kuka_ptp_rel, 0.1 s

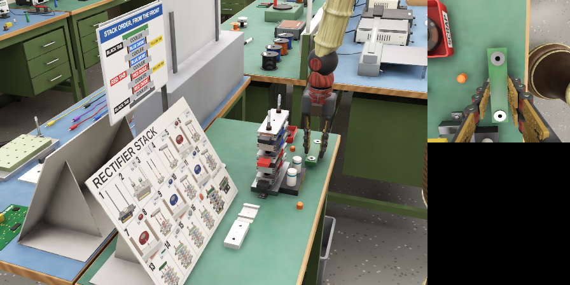R joints 42 38 48 83 -1 11 -112, 394 -332 32, 0 0 -100, -94 33 0, 31. Torso joints 425. Camera 665 861 703, 3 -88 -48, -100 -2 -2

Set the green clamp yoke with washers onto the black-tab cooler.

PTP_REL {A1 0.00, A2 -1.79, A3 -0.14, A4 1.29, A5 0.03, A6 0.61, A7 -0.03}
GRIP(0.4)
